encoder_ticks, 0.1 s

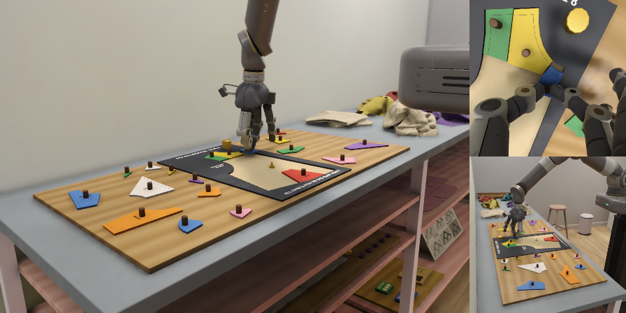R joints -17 61 -31 83 30 49 20, 716 -36 50, 10 0 -100, 44 -90 4, 6, tips 0 -17 175, 30 95 176, 0 12 178, -30 94 176. Torso joints 808. Base. Camera -153 671 315, 77 -58 -26, -60 -80 -3
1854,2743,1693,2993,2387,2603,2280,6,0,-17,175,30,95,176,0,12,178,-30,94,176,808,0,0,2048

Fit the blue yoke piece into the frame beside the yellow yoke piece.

1865,2753,1696,2972,2375,2636,2279,0,0,-8,172,30,95,176,0,-1,172,-30,94,176,808,0,0,2048
